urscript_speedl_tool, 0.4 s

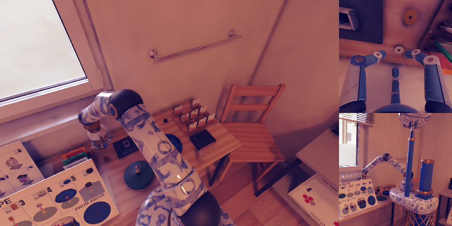R -379 741 501, -11 98 18, -98 -8 -18, 48, tips 0 -32 147, 28 16 147, -27 16 146. Base. Head -29 46. Camera 1549, 0 72 69, 100 0 0

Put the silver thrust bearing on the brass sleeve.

speedl(in_tool([-0.005, 0.030, 0.107, 0.08, 0.24, -0.18]), a=5)
rq_move(170)
set_thumb([0.000, 0.000, 0.000])
set_index([0.000, 0.000, 0.000])
set_middle([0.000, 0.000, 0.000])
set_base([0.000, 0.000, 0.000])
set_head([0.00, 0.00])
